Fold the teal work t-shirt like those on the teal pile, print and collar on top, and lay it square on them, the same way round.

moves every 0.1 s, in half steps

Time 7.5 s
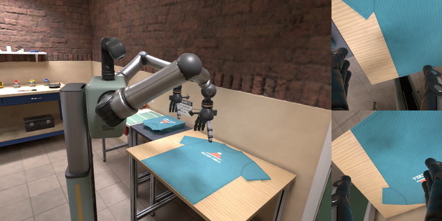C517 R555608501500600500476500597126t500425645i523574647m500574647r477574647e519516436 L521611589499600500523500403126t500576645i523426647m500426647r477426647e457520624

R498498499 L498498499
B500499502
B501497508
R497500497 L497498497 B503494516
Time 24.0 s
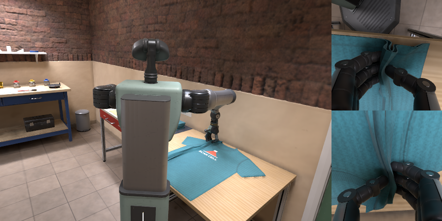C517 R599680624499600500438499578002t500495636i523514643m500515643r477513643e599570558 L489680536500600500437500578000t500504636i523489643m500486643r477489643e446571582

R499500496t500504501i500494500m500494500r500495500 L498500498t500497501i500505500m500505500r500505500
R499502496t500498503i500498501m500497501r500499501 L498502498t500503504i500500502m500503501r500500502
Rt500496504i500499501m500498501r500500501 L498504498t500506505i500498502m500502501r500499502
Rt500495504i500500501m500499501r500501501 Lt500506505i500498502
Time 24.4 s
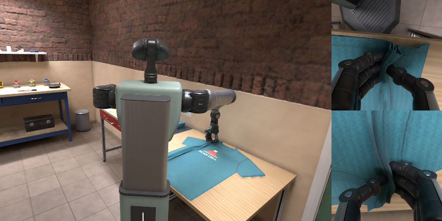C517 R599680624499600501438499578004t500492640i523513645m500514645r477512644e599570558 L489680535500600500437500578003t500508640i523490644m500487645r477490644e446571582

Rt500495503i500501501m500500501r500501501 Lt500506504i500497502r500498502
Rt500495502i500501501r500502501
Rt500496502i500502501m500501501 Lt500504502m500499502r500497502
Rt500494502i500503501m500502501r500504501 Lt500506502i500495502m500497502r500495502
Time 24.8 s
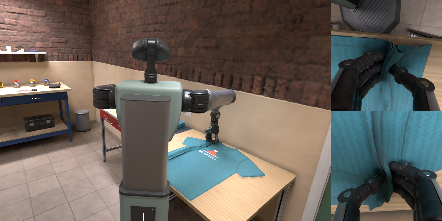C517 R599680624499600501438499578009t500487643i523513645m500514645r477513645e599570558 L489680535500600500437500578006t500511643i523489645m500488645r477490645e446571582

Rt500493503i500505502m500504502r500506502 Lt500509502i500493502m500494502r500492502
Rt500493502i500506502m500505502 Lt500509502i500492502r500492502
Rt500493502i500506502m500505502r500506502 L498504500t500509502i500492502m500493502r500491502
R500504498t500493502i500506502m500506502 Lt500508502i500492502m500493502
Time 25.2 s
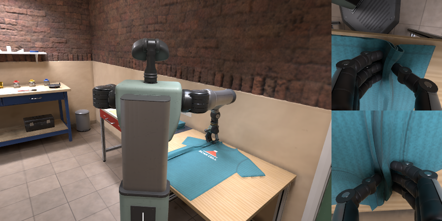C517 R599680623499600501438499578016t500482644i523515646m500516646r477516646e599570558 L489680535500600500437500578016t500518644i523484646m500484646r477484646e446571582

Rt500494501i500507502m500506502r500506502 L498504498i500493501m500493501r500492501
R498504498t500495501m500506502 Lt500506501i500493501r500493501
Rt500499500i500502501m500502501r500502501 L498504498t500501500i500498500m500499500r500498500
Rt500509497i500496499m500497499r500497499 Lt500491497i500505499m500505499r500505499
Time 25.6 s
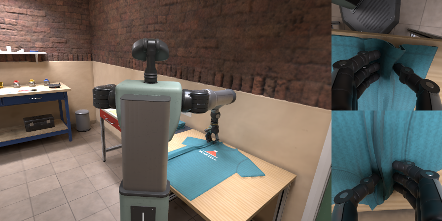C517 R599680624499600501438499578021t500479645i523518646m500518646r477518646e599570558 L489680535500600500437500578022t500521645i523481646m500481646r477481646e446571582

R498504498t500519493i500491497m500491497r500491497 Lt500480492i500511497m500511497r500511497
Rt500526488i500487495m500487495r500487495 L498502500t500472487i500515495m500516495r500516495
Rt500523489i500488496m500488496r500488496 Li500512496
Ri500489497m500489497r500490497 L498502498i500509497m500511496r500510497
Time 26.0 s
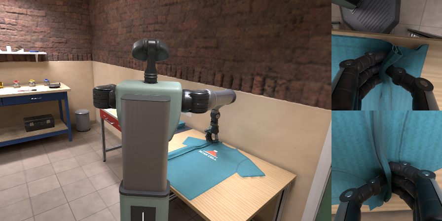C517 R599680624499600500438499578002t500493641i523510644m500513644r477509643e599570558 L489680536500600500437500578001t500505639i523494642m500487645r477493643e446571582

R499500496r500492498 Lt500487494i500505499r500507498
R499502496t500514492i500492497m500489497r500493498 Lt500490495i500503500m500512497r500505499
Rt500513494i500493498m500490497r500495498 L498504498t500492497i500501501m500510498r500503500
R499504496t500510496i500495499m500492498r500496499 Lt500494498i500500501m500509498r500502500
Rt500508497i500496499m500493499r500497500 Lt500497499i500499501m500508498r500501500
Rt500506498i500497499m500494499r500498500 Lt500499500i500498501m500506499r500499500
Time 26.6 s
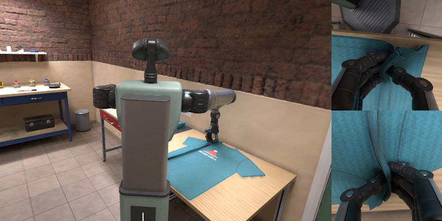C517 R599680624499600501438499578003t500491642i523509645m500512645r477509645e599570558 L489680535500600500437500578001t500506641i523494644m500487645r477493644e446571582

Rt500514493i500493497m500490497r500494498 L498504500t500493498i500501500m500509498r500503499
Rt500518490i500490496m500488495r500491496 Lt500488494i500505498m500512496r500506497
R499504496t500520489i500489496m500486495r500490496 L498504500t500483491i500508497m500515495r500509496
Lt500482490i500508496m500516494r500510496
Rt500520488 L498502498
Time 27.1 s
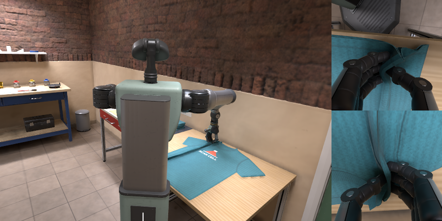C517 R599680624499600501438499578002t500492642i523508645m500512645r477508644e599570558 L489680535500600500437500578001t500505641i523497643m500487646r477495644e446571582

Rt500521488i500489495m500485495r500490496 Lm500517494
L498504498t500482489i500505498
hold
R499504496i500489495m500485494
Lr500508496
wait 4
R500486496 L498488498
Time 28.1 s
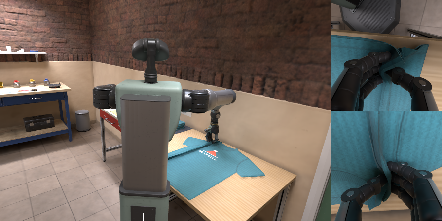C517 R599680624499600501438499578002t500493642i523508645m500512646r477507645e599570558 L489680535500600500437500578001t500505641i523498643m500487646r477496644e445571582

R500468496 L498468498
R499444496i500489495 L498444498502502500500i500505498m500518493
R497428496 L496430500
R496422498500502500500 L491424505502502502500m500519493
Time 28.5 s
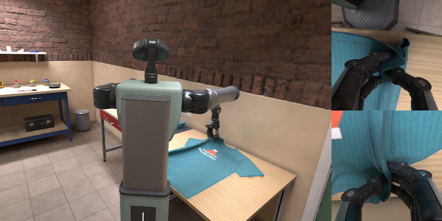C517 R600667623499600501438499578002t500493642i523507645m500512646r477507644e602564555 L489667536500600501438499578000t500504640i523499642m500486647r477496643e445563582

R496424500500504500500 L486426512504504502500r500508497
R496426501502504502500 L482426518504504502500
R494430501504504502500m500484494 L479430522503504504500t500482490e477418493
R494430501504506502500e505466491 L479432524503506504500m500519492r500508496e478402485
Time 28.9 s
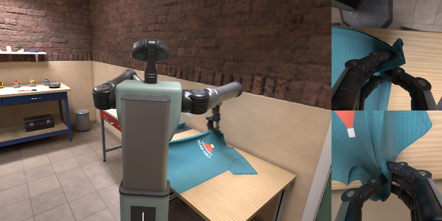C517 R599652624498600503441496580002t500493642i523507645m500512646r477507644e605557552 L485651541497600504441496581000t500504641i523499642m500486647r477497644e440548582

R494428501504506502500 L479430524506506503500i500505498e470414484
R492430501505506505500 L475432525506506503500t500482489m500520492e459436487
R492432503505506505500t500521488r500490496 L472434529505506505500r500509496
R491434505505508505500 L472436533505508505500
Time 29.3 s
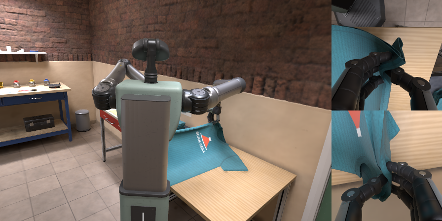C517 R598637625495600507445491583002t500493642i523507645m500513647r477506644e607550548 L480637547495600508445491583000t500504641i523499643m500486648r477497644e432532579

R490438503506508503500e499468492 L472438533505508505500e453436474
R492438501506506503500m500483493e499464492 L471440535505506505500t500481489e454424462
R492436501505506505500i500489496 L472438533507506505500e454436466
R490438501505508505500i500489495 L469438534507508505500e449454471
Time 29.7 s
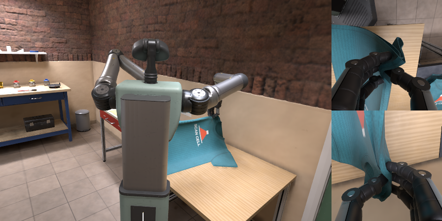C517 R596623626492599512450486585002t500493642i523506645m500513647r477506645e608544545 L474623555493599513450485586000t500504641i523499643m500486648r477497644e421517572

R490442503508510503500e499470490 L469442536508510503500i500506497e449462471
R489442505508510503500t500521487e500470486 L469444540508508503500m500521491e450458463
R488442502508508503500e500480488 L467444538507508505500t500481488e458448452
R488444500508508503500e501484488 L467444540509508505500e460454453
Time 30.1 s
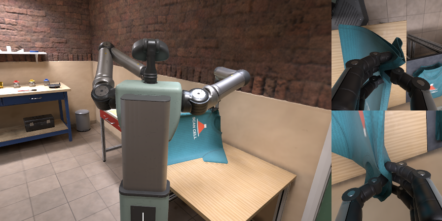C517 R594611627491598518456480587002t500494642i523505644m500513647r477506645e609538541 L467611565491598519457479588000t500503641i523500643m500486648r477497644e410507563

R488442500507508505500e500478488 L468442542509508505500e458468463
R488444500507510505500e498472488 L468446542507508505500e460474463
R486446502508510503500e498476488 L466446544507510505500e466464449
R484448502508508503500e499484490 L466448542510510503500e470470454
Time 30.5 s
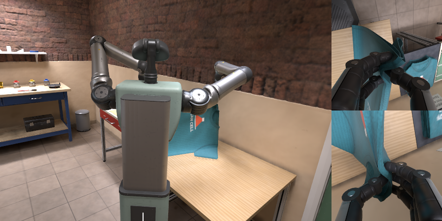C517 R591599628490596525463473589002t500494642i523505644m500513647r477506645e610533537 L461599575489596525464473589000t500503641i523500643m500486648r477497644e401500553

R486446502510510503500 L468448542512508503500e468480464
R486446502510510503500 L468448544510508503500
R486448502510510503500e497480490 L466448544510510503500
R484448502510510501500e494472487 L466448546512510503500
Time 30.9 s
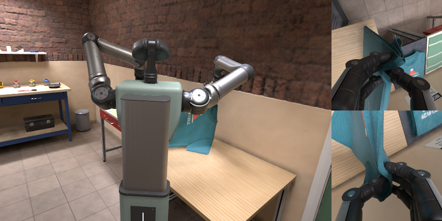C517 R589588629489594533471466589002t500494642i523505644m500513647r477506645e610530534 L454588585490594533471466589000t500503641i523500643m500486648r477497644e394497546

R480448499510510501500m500482492r500490495e495478489 L466450546512510503500
R480448498510510503500e497484492 L468450546510510503500
R482450500510510503500 L468450548510510503500
R482450502510510501500t500520488 L468452548512510503500
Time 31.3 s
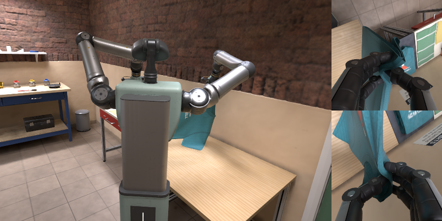C517 R585577630490591540478459588001t500494642i523505644m500513647r477506644e610526531 L448577596491591540479459589000t500503641i523500643m500486648r477497644e388496541

R482454502508510501500 L468454548512508503500
R478452501510510503500e493480491 L467452552512510503500
R478454499510510503500e492474487 L467454552512510501500
R478454499512510501500e491478489 L466456548512510501500
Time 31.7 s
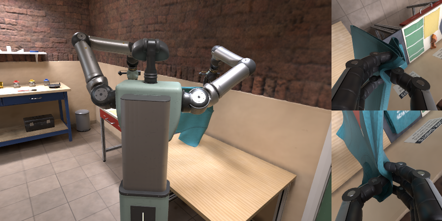C517 R581568631492588547486452587002t500494642i523504644m500513647r477506644e609522528 L441567608492587548486451586000t500503641i523500643m500486648r477497644e383497538

R476454499512510500500 L467456550512510501500
R476456499512512500500 L469458553512510501500
R476458501510512501500 L469458557514512502500e483506494
R476458501510512501500 L469460557514512500500e483506494
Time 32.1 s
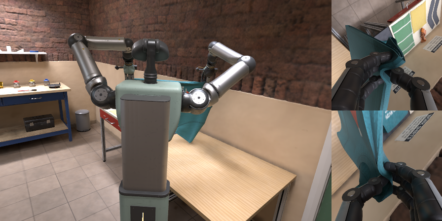C517 R576558631496583555493445583001t500494642i523504644m500513647r477505644e608519527 L435558621496583556494444583000t500503641i523500643m500486648r477497644e379499536

R474458501512510500500 L469460555512510500500e481514506
R472460498512510500500 L469460555512510501500e484518512
R474464499512512501500 L469464555512510501500e489516509
R478468499510510501500 L476470545510510501500e491510505
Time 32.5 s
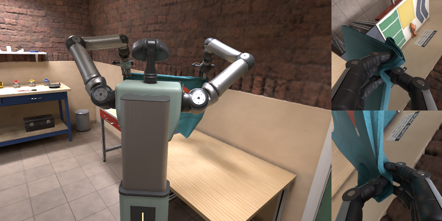C517 R570550632501578562501438578001t500495642i523504644m500513647r477505644e606515526 L429550634501578562501438578000t500503641i523500643m500486648r477497644e376501537

R484478498506506501500 L484478530508506501500
R492488497 L490488515
hold
L500498498502500498500
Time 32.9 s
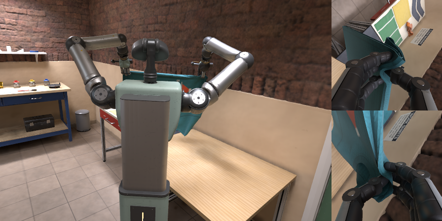C517 R568548632501577564502436577001t500495642i523504644m500513647r477505644e604514526 L428548637502577564503436577000t500503641i523500643m500486648r477497644e375502538

hold
L499498496
hold
hold
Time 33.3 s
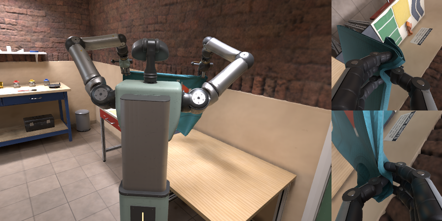C517 R568548632501577564502436577001t500495642i523504644m500513647r477505644e604514526 L428548637502576565502435576000t500503641i523500643m500486648r477497644e375502537

hold
hold
hold
hold
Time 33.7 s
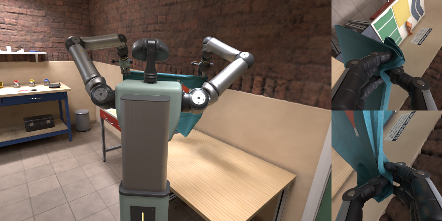C517 R569548632501577564502436577001t500495642i523504644m500513647r477505644e605514526 L428548637502576565502435576000t500503641i523500643m500486648r477497644e375502537

hold
hold
hold
hold
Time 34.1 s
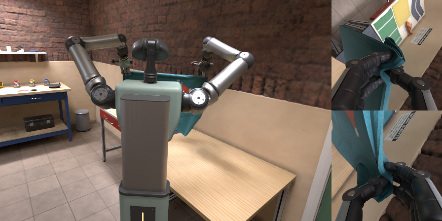C517 R569548632501577564502436577001t500495642i523504644m500513647r477505644e605514526 L428548637502576565502435576000t500503641i523500643m500486648r477497644e375502537

hold
hold
hold
hold
hold
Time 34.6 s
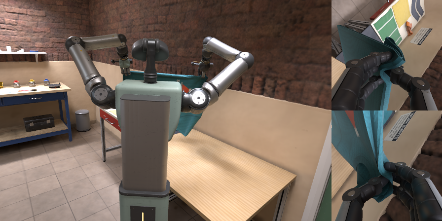C517 R569548632501577564502436577001t500495642i523504644m500513647r477505644e605514526 L428548637502576565502435576000t500503641i523500643m500486648r477497644e375502537

hold
hold
hold
B499501495
B498504485
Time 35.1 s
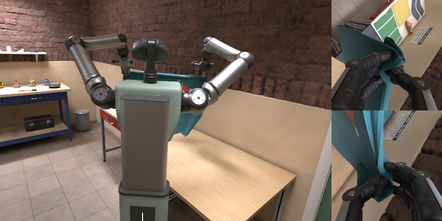C517 R570548631502577563503437577001t500495642i523504644m500513647r477505644e605514525 L429548637503576564503435576000t500503641i523500643m500486648r477497644e375502538

B497507474
B495510464
B494512456
B493514447
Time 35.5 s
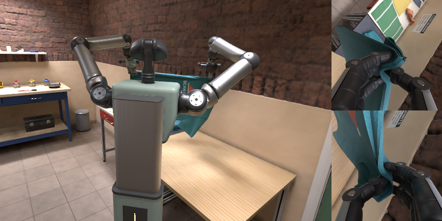C517 R583548617509577563512436576001t500495642i523504644m500513647r477505644e605514511 L444548640510576564512435575000t500503641i523500643m500486648r477497644e377502547

B492517438
B492518433
B491520427
B491521423
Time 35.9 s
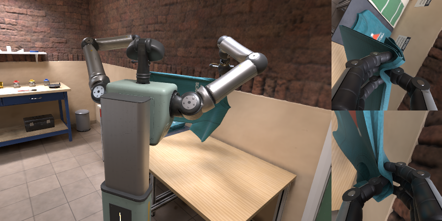C517 R601548590522577559528437572001t500495642i523504644m500514647r477505644e601514483 L470548642524576560528435571000t500503641i523500643m500486648r477497644e385502563

B490522420
B491521422
B491521422
B491520424
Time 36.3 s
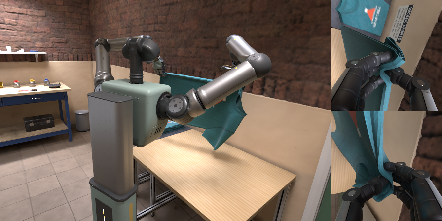C517 R615548555536577552544436563001t500495642i523504644m500514647r477505644e588514450 L500548636537576553544435562000t500503641i523500643m500486648r477497644e399502580

Rm500481492 B491519428
B491518433
B492517438
B493515445
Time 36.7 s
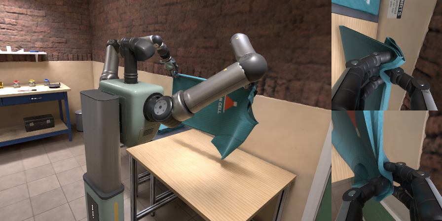C517 R619548524546577544556436553001t500495641i523504644m500514648r477504644e572514426 L523548626547576544555435553000t500503641i523500643m500486648r477497644e413502592

B494512454
B495509464
B497507474
B498504485
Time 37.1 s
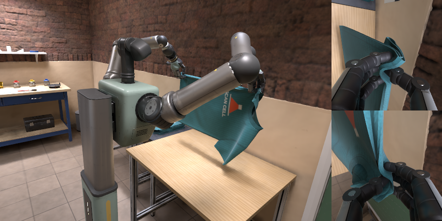C517 R619548508550577540561436547001t500495641i523504644m500514648r477504644e561514414 L533548620551576540560435547000t500503641i523500643m500486648r477497644e422502597

hold
hold
L497498497 B500500500
hold
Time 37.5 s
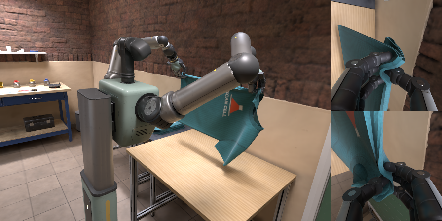C517 R619548507550577539561436547001t500495641i523504644m500514648r477504644e560514413 L534548619551576539561435546000t500503641i523500643m500486648r477497644e423502597

hold
hold
hold
hold
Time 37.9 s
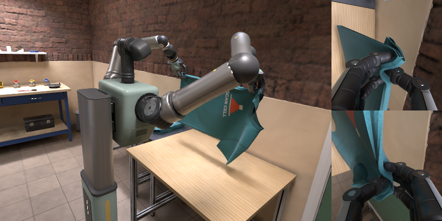C517 R619548507550577539561436547001t500495641i523504644m500514648r477504644e560514412 L534548619551576539561435546000t500503641i523500643m500486648r477497644e423502597

hold
hold
hold
hold
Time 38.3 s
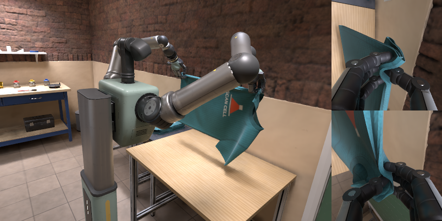C517 R619548507550577539561436547001t500495641i523504644m500514648r477504644e560514412 L534548619551576539561435546000t500503641i523500643m500486648r477497644e423502597

hold
hold
hold
hold
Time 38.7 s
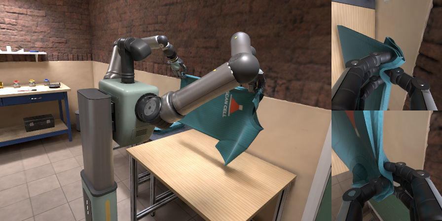C517 R619548507550577539561436547001t500495641i523504644m500514648r477504644e560514412 L534548619551576539561435546000t500503641i523500643m500486648r477497644e423502597

hold
hold
hold
hold
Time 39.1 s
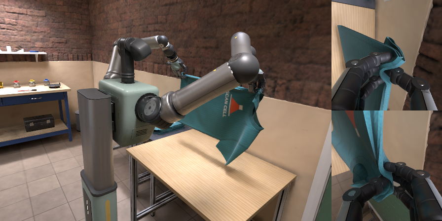C517 R619548507550577539561436547001t500495641i523504644m500514648r477504644e560514412 L534548619551576539561435546000t500503641i523500643m500486648r477497644e423502597

hold
hold
hold
hold
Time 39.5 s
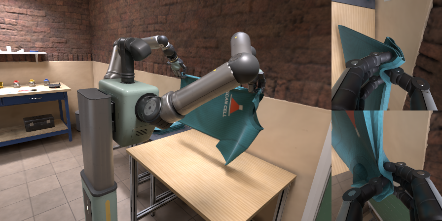C517 R619548507550577539561436547001t500495641i523504644m500514648r477504644e560514412 L534548619551576539561435546000t500503641i523500643m500486648r477497644e423502597

hold
hold
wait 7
R507496513503500497500 L505496514503500497500
R519494529504500493500 L516492529504500496500
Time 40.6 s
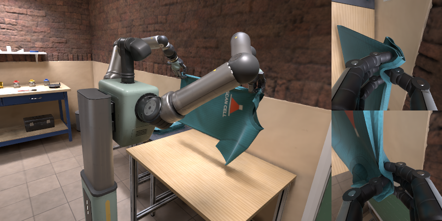C517 R620548508551577540561436547001t500495641i523504644m500514648r477504644e560514413 L535548620552576540560434546000t500503641i523500643m500486648r477497644e424503598

R536492546506500492500 L529492545506498492500
R548490559509500489500 L540492559509498489500
R551494565509500486500e513498548 L545496565509500489500
R551496565509500486500e513498548 L545496562509500489500
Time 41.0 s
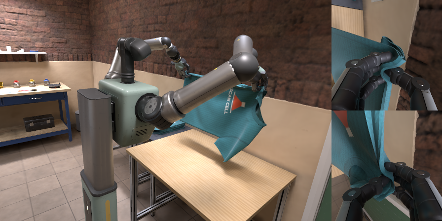C517 R630547521556571544556429543001t500496641i523504644m500514648r477504644e563513422 L543547632556570544556429543000t500503641i523500643m500486648r477497644e429505600

R551494562510500488500t500519488e516506548 L544496561510498488500
R551494559512500486500e517510550 L545496559510498488500
R554498559509500486500e516512554 L549498561509500486500
R555502561509500486500e515514560 L551500562510500488500
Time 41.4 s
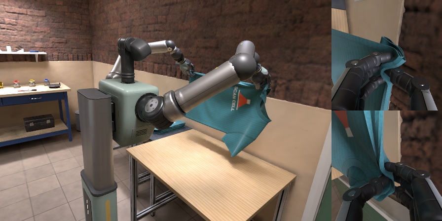C517 R641547535561562548549422539001t500496641i523504644m500514648r477504644e566514433 L554547645562562548549422538000t500503641i523500643m500486648r477497644e435508602

R555506561509500489500e514518561 L551506562509500489500e548534515
R555510558509500489500e515522563 L551510562509500489500e549540517
R555512558509500489500e514526564 L552514561509500489500
R551514554509500489500e514528564 L551514556509500489500
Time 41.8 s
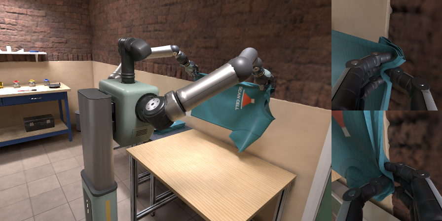C517 R653549549566555552543417534000t500496641i523504644m500514648r477504644e569518446 L567549659566555552543416534000t500503641i523500643m500486648r477497644e445515604

R543512542507500490500 L540512545506500492500
R530508526504500493500 L526508530504500493500
R514502512 L511502514
L500498503
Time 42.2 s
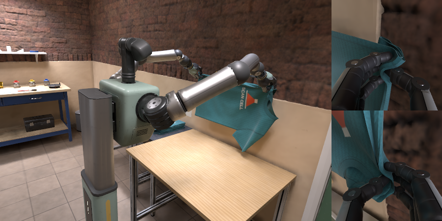C517 R661552556568551553540414531000t500496641i523504644m500514648r477504644e570522454 L574552667568551553540414531000t500503641i523500643m500486648r477497644e452519605

hold
hold
hold
hold
